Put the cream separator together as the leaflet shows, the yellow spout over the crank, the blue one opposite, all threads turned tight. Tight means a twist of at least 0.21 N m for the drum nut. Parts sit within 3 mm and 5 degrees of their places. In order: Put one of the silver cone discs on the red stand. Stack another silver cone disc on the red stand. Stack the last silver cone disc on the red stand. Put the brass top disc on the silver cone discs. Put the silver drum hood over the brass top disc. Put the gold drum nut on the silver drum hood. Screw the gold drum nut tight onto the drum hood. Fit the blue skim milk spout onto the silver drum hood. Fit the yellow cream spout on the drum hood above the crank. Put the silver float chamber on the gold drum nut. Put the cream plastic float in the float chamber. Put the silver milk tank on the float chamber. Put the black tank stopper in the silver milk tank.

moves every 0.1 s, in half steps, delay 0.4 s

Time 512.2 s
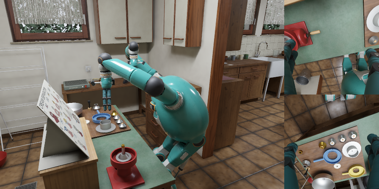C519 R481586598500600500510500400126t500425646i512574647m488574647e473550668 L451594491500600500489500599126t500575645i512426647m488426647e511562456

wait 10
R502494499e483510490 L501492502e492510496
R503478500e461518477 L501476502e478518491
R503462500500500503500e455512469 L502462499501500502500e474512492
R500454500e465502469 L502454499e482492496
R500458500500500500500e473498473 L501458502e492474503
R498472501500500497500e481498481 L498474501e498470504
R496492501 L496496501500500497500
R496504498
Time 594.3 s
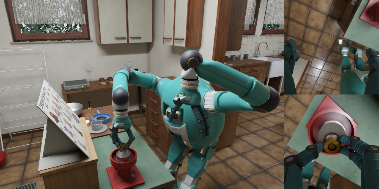C519 R473626440500600500406500534028t500477646i512522647m488522646e472562514 L539584404500600500432500573126t500575645i512426647m488426647e604560406

R500500500500382500500
R498502501500382500500e493512500
R498500501500384500500
R500498500498382501500
R498500501500382500500e496510501
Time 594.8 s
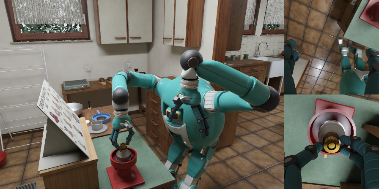C519 R473626440500600500434500425030t500476645i512523647m488523646e470566514 L539584404500600500432500573126t500575645i512426647m488426647e604560406

R497500500501382502500
R499500498500382503500
R500502500500384500500e497508500
R500500500500384500500
R499498498500382500500
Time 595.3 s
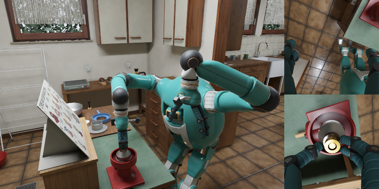C519 R473626441500600500526500404031t500476645i512523647m488523646e468568515 L539584404500600500432500573126t500575645i512426647m488426647e604560406

R499500498500382500500e501508494
R500500497500384500500
R502500499498384501500
R502502499498382501500e497508500
R500500500500382503500
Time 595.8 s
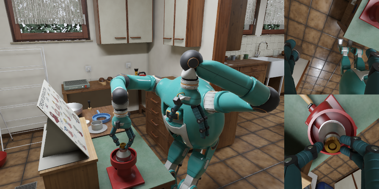C519 R473626440500600500598500479031t500476645i512523647m488523646e468571514 L539584404500600500432500573126t500575645i512426647m488426647e604560406

R500498500500386503500
R502500499500400500500e500506500
R502500499500416500500
R502500499500426500500
R500502500500452500500e498518497
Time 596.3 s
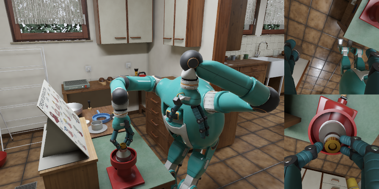C519 R473626440500600500564500577031t500476645i512523647m488523646e467573514 L539584404500600500432500573126t500575645i512426647m488426647e604560406

R500500500500482500500
hold
hold
R500500500500502500500t500507500i500495500m500493500
R500500500500504500500t500510500m500490500
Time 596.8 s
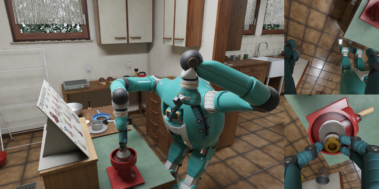C519 R473626440500600500496500600031t500476645i512523647m488523646e467576513 L539584404500600500432500573126t500575645i512426647m488426647e604560406

R500500500500510500500t500504500i500495500m500496500
R498500501500520500500t500499500i500495500m500501500
R498500501500552500500t500504498i500497499m500497499
R498500501500588500500t500511496i500494498m500492497
R500500500500606500500t500513496m500490497
R500500500502610499500i500495498e503492500
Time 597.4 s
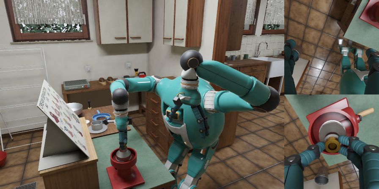C519 R473626440500600500500500600023t500480646i512519647m488519647e467576513 L539584404500600500432500573126t500575645i512426647m488426647e604560406

R500500500502608499500i500494498
R500500500500608500500
R501500502500608500500t500511496m500490497
R501500502499610498500i500493498e496494505
R500500500499610498500
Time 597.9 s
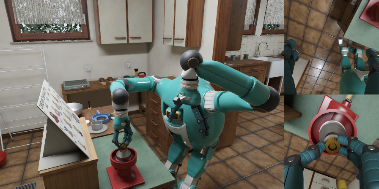C519 R473626440500600500568500574020t500481645i512518646m488519646e467576513 L539584404500600500432500573126t500575645i512426647m488426647e604560406

R500500500500610500500t500512495i500492497
R500500500500610500500t500513495m500489496e501490502
R500500500500608500500t500514495i500491497m500487496
R500500500500608500500i500490497
R500500500500610500500e501494502
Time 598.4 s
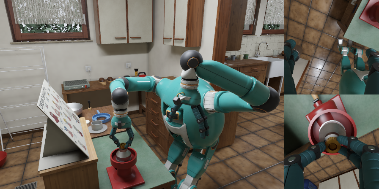C519 R473626440500600500598500481020t500481645i512518646m488519647e467575514 L539584404500600500432500573126t500575645i512426647m488426647e604560406

R499500498499610498500t500514494
R499500498499610498500e501490502
R499500498500610500500
R499500498500610500500
R499500498500610500500e504490499
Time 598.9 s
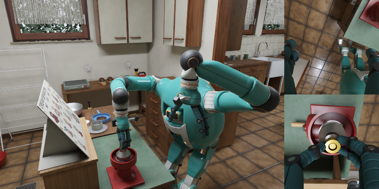C519 R473626441499600500536500407019t500482645i512517646m488518647e467573514 L539584404500600500432500573126t500575645i512426647m488426647e604560406

R497500500499608498500
R497500500499610498500
R497500500502610499500e506490498
R497500500502610499500
R497500500500610500500
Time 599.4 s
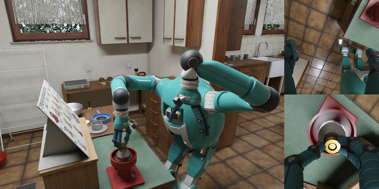C519 R473626440500600500440500420019t500481645i512517646m488518647e468571514 L539584404500600500432500573126t500575645i512426647m488426647e604560406

R498500501500608500500e502488503
R498500501500608500500
R498500501500610500500
R498500501500604500500e504488499
R498500501500576500500
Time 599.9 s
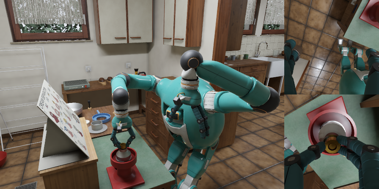C519 R473626440500600500400500509019t500481645i512517646m488518647e469569514 L539584404500600501432500573126t500575645i512426647m488426647e604560406

R498500501500546500500
R498500501502530499500
R498500501502526499500
R498500501500526500500
R500500500500526500500e506484501 Le500502500
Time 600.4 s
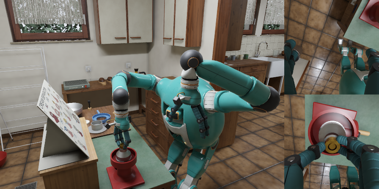C519 R473626440499600500446500584019t500481645i512517646m488518647e470566514 L539584404500600500432500573126t500575645i512426647m488426647e604559406

R503502500500526500500e522464496
R501502502500526500500e536444498
R498500501500516500500e530458497
hold
hold
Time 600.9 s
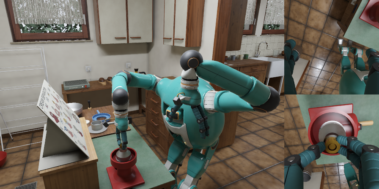C519 R473626440500600500470500596019t500481645i512517646m488518647e471565514 L539584404500600500432500573126t500575645i512426647m488426647e604560406

hold
R498500501500496500500t500511496i500494498m500491497
R498500501500486500500t500504499i500498499m500497499
R500500500500446500500t500499500i500501500m500501500
R501500502498406501500t500498500i500502500m500502500e488508504
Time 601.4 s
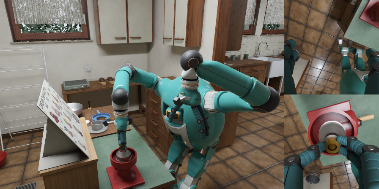C519 R473626440500600500482500598019t500481645i512517646m488518647e476557513 L539584404500600501432500573126t500575645i512426647m488426647e604560406

R501502502498388501500t500497500i500503500m500503500
R501500502500384500500t500497500i500504500m500504500e490512503
R501500502500382500500i500503500
R501500502500382500500
R500500500500382500500i500502500e493512500
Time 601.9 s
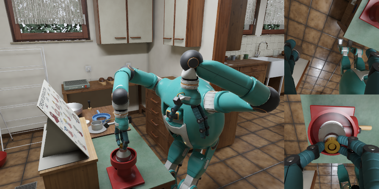C519 R473626440500600500447500585023t500479646i512518647m488519647e475558514 L539584404500600500432500573126t500575645i512426647m488426647e604560406

R500500500501382502500m500501500
R500500500500384503500
R501500502500384500500e491512502
R498498501500382500500
R500500500500384500500
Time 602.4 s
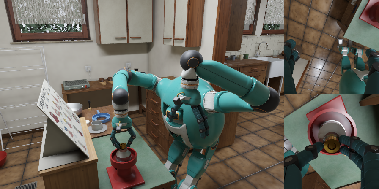C519 R473626440500600500400500492030t500476646i512522647m488523647e472562514 L539584404500600500432500573126t500575645i512426647m488426647e604560406

R498502501500384500500e493512498
R498500501500382500500
R499498498500382500500
R499500498501384502500e500508500
R500500500500382503500
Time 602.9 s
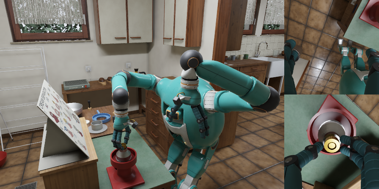C519 R473626440500600500461500408031t500476646i512523647m488524647e469566515 L539584404500600500432500573126t500575645i512426647m488426647e604560406

R500498500498382501500
R499502498500384500500e498512497
R499502498500384500500
R502500499501382502500
R500500500501382502500e500506497
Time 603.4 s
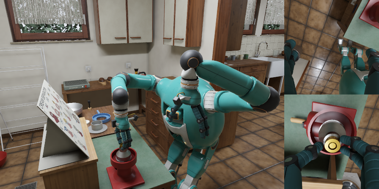C519 R473626440499600500564500423031t500476646i512523647m488524647e468569515 L539584404500600500432500573126t500575645i512426647m488426647e604560406

R500500497500382500500
R500498497500382500500
R502500499500382500500e500506500
R503500500498384501500
R500500500498384501500
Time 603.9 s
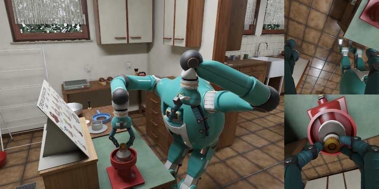C519 R473626440500600500598500521031t500476646i512523647m488524647e468572514 L539584404500600500432500573126t500575645i512426647m488426647e604560406

R500500500501390502500e502504499
R500500500501430502500
hold
hold
hold
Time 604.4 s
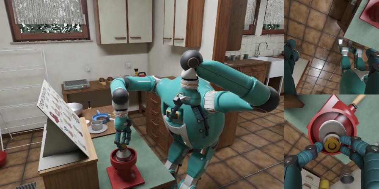C519 R473626440500600500527500596031t500476646i512523647m488524647e467574514 L539584404500600500432500573126t500575645i512426647m488426647e604560406

Rt500505500i500495500m500495500
R502500499500504500500
R500500500500510500500t500505500i500495500m500495500
R500500500500520500500t500501500i500495500m500494500
R500500500499552498500i500499500m500494500
R500500500499588498500t500504499i500498499m500497499
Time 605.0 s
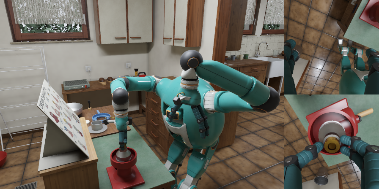C519 R473626440500600500496500600029t500476646i512523647m488523647e468574514 L539584404500600500432500573126t500575645i512426647m488426647e604560406

R498500501500604500500t500511496i500494497m500494497e501490502
R497502500500608500500t500516494i500490496m500490495
R498500501500610500500t500517493i500489496m500489495
R498500501502610499500t500515494m500488496e504490499
R500500500502608499500
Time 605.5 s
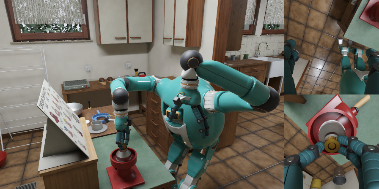C519 R473626440500600500535500594022t500479646i512518647m488518648e467574514 L539584404500600500432500573126t500575645i512426647m488426647e604560406

R501498502500608500500
R501498502499610498500e498492504
R501500502499610498500
R501500502500610500500e503488500
R501500502500608500500
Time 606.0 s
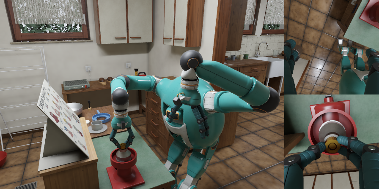C519 R473626440500600501598500521019t500481645i512517646m488518646e468572514 L539584404500600501432500573126t500575645i512426647m488426647e604560406

R500500500500608500500
R500500500500608500500e504490499
R500500500500610500500
R500500500499610498500e503486500
R500500500499608498500
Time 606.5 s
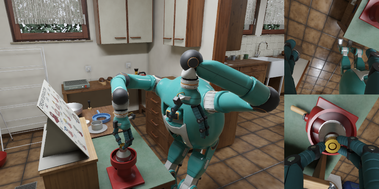C519 R473626440500600500569500428019t500481645i512517646m488518646e468569515 L539584404500600500432500573126t500575645i512426647m488426647e604560406

R500500500500608500500
R500500500500610500500e509486498 Le500500500
R500500500500610500500
R500500500500608500500
R499500498499608498500e509484498
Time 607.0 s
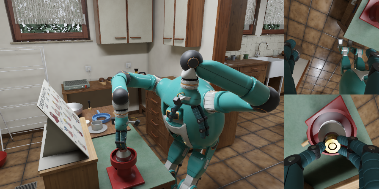C519 R473626440500600500476500403019t500481645i512517646m488518646e469566515 L539584404500600500432500573126t500575645i512426647m488426647e604560406

R499500498499610498500
R499500498500610500500
R499500498500608500500
R497500500500608500500e512484499
R497500500500610500500
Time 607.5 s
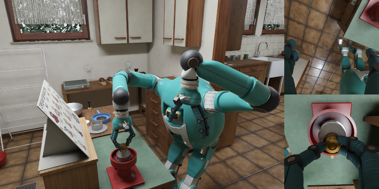C519 R473626440500600500405500469019t500481645i512517646m488518646e471563514 L539584404500600500432500573126t500575645i512426647m488426647e604560406

R497500500500610500500
R497500500499610498500e510486497
R497500500499600498500
R498500501500562500500
R498500501500524500500
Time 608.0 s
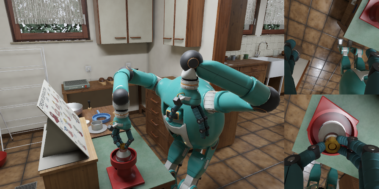C519 R473626440500600500424499565019t500481645i512517646m488518646e474560514 L539584404500600501432500573126t500575645i512426647m488426647e604560406

hold
hold
R498500501500494500500t500511496i500492498m500491497
R498500501500484500500t500504499i500497499m500497499
R500500500501450502500t500499500i500501500m500501500
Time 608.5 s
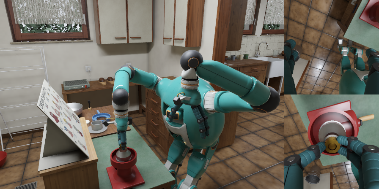C519 R473627440500600500483500598019t500481645i512517646m488518646e476557514 L539584404500600500432500573126t500575645i512426647m488426647e604560406

R500500500501412502500t500498500i500502500m500502500e496508501
R500500500500394500500t500497500i500503500m500504500
R501500502500390500500t500497500i500503500
R501500502500390500500m500503500e490512503
R501500502500390500500i500502500
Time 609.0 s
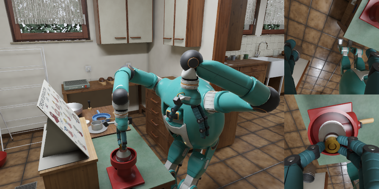C519 R473626440500600500466500594021t500480646i512518646m488518647e475558514 L539584404500600500432500573126t500575645i512426647m488426647e604560406

R503500500500392500500i500502500
R501502502500392500500m500501500e491512502
R500502500500390500500
R500498500500390500500
R500500500500392500500e494512499
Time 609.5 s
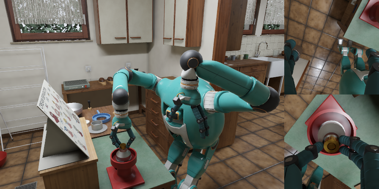C519 R473626440500600500401500512029t500476646i512522646m488523647e472563514 L539584404500600500432500573126t500575645i512426647m488426647e604560406

R498500501500392500500
R498500501498390501500e493508500
R500500500500390500500
R500500500501392502500
R500502500500392500500e498508497
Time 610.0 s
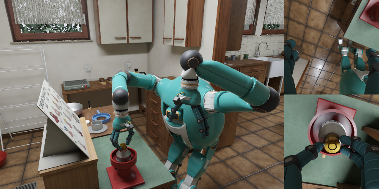C519 R473627440500600500430500429030t500476646i512523646m488523647e470565514 L539584404500600500432500573126t500575645i512426647m488426647e604560406

R499500498500390500500
R497498500498390501500
R500500500498392501500e496506501
R500500500500400500500
R500500500501436502500
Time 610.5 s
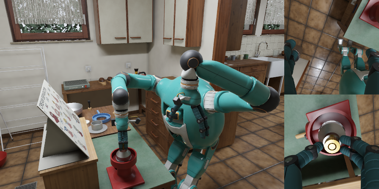C519 R473627440500600500534500406030t500476646i512523646m488523647e469569514 L539584404500600500432500573126t500575645i512426647m488426647e604560406

R500502500500476500500
R500500500500496500500
hold
Rt500505500i500497500m500496500
R499500498500502500500i500496500m500495500
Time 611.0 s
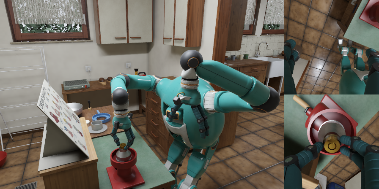C519 R473626440500600500590500456030t500476646i512523646m488523647e468570514 L539584404500600500432500573126t500575645i512426647m488426647e604560406

R499500498500504500500t500505500i500496500m500495500
R500500500500508500500t500501500i500496500m500495500
R502500499500520500500i500501500m500495500
R500500500500554500500t500511496i500493498m500492497
R501502502500590500500t500522491i500486495m500486494e501492502
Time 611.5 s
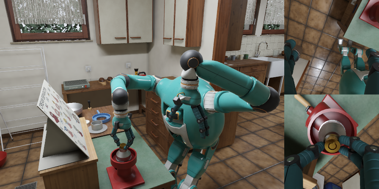C519 R473626440500600500590500457024t500479646i512521646m488520647e468570514 L539584404500600500432500573126t500575645i512426647m488426647e604560406

R501500502500608500500t500526488i500482493m500483492
R503500500499610498500t500520491i500487495m500486494e502486503
R503500500499610498500t500521491i500485495m500485494
R503498500500610500500
R503500498500612500500t500523489i500484494m500483493e508486497
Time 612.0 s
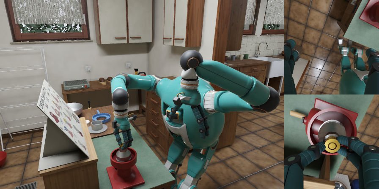C519 R473627440499600500559501420019t500481645i512518646m488517646e468570514 L539584404500600500432500573126t500575645i512426647m488426647e604560406

R503500498499608498500i500483494
R502500499499584498500t500526487i500482493m500481492
R500500497500560500500t500528486i500480492m500479491
R500500497500548500500
R500500497500546500500e506490498 Le500502500
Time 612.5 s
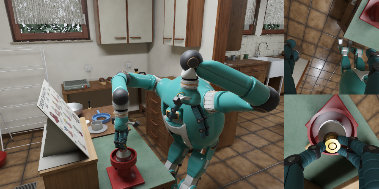C519 R473627441499600500462500408019t500482645i512518646m488517646e469567515 L539584404500600500432500573126t500575645i512426647m488426647e604560406

R500500497500546500500
R500500497500544500500
R500500497499532498500
R500500497500520500500
R500500497500516500500
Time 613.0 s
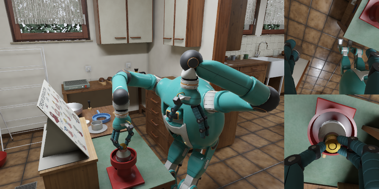C519 R473627441500600500420500441018t500482645i512518646m488517646e470565514 L539584404500600500432500573126t500575645i512426647m488426647e604560406

R500500500500498500500
hold
hold
hold
hold
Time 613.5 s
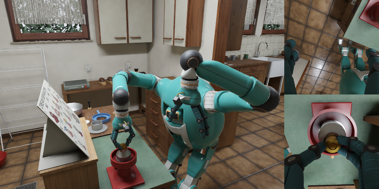C519 R473627440500600500408500460018t500482645i512517646m488517646e471564514 L539584404500600500432500573126t500575645i512426647m488426647e604560406

R500500500500506500500
R500500500500512500500
hold
hold
Rt500521491i500485495m500484494
Rt500507497i500495498m500494498
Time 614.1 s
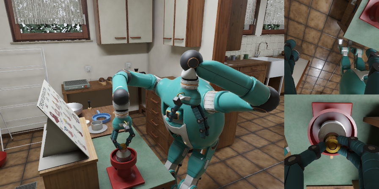C519 R473627440500600500409500459018t500482645i512517646m488517646e470564515 L539584404500600500432500573126t500575645i512426647m488426647e604560406

Rt500499500i500501500m500501500
Rt500498500i500502500m500502500
R500500500t500497500i500503500m500503500
Rt500496500i500504500m500504500
Rt500487500i500513500m500512500
Rt500480500i500520500m500519500
Rt500475500i500526500m500525500
Rt500473500i500528500m500528500
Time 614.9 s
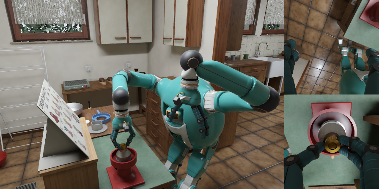C519 R473627440500600500408500461025t500479645i512521646m488520646e471564514 L539584404500600500432500573126t500575645i512426647m488426647e604560406

Rt500475500i500526500m500529500
Rt500472499i500524500m500529499
Rt500473495i500525495m500528494
Rt500477493i500524492m500523492
Rt500486494
